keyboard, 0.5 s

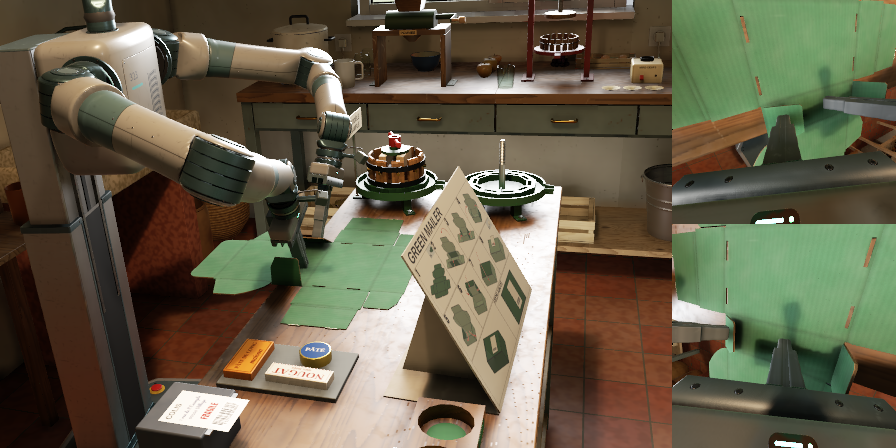R -130 731 1522, 11 93 36, -26 38 -89, 0. L -94 712 1637, -22 91 -36, -27 -41 -87, 0. Base. Camera 747, -3 39 92, 100 7 0

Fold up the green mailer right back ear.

L> a7 r19 s21 k1 q1 l3
